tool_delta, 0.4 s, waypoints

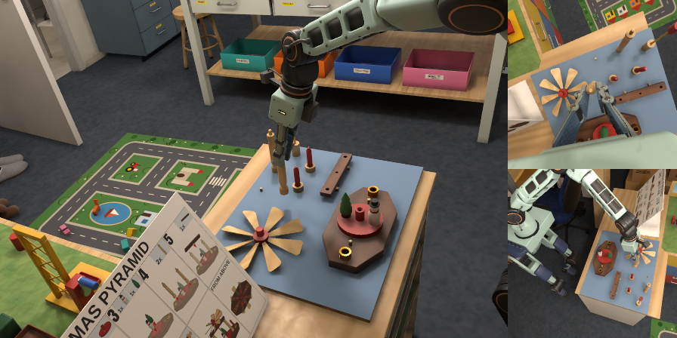R -24 619 862, -24 96 13, 53 2 85, 18. Camera 788, -9 60 80, 99 14 0

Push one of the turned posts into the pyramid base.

R367449450502499488482
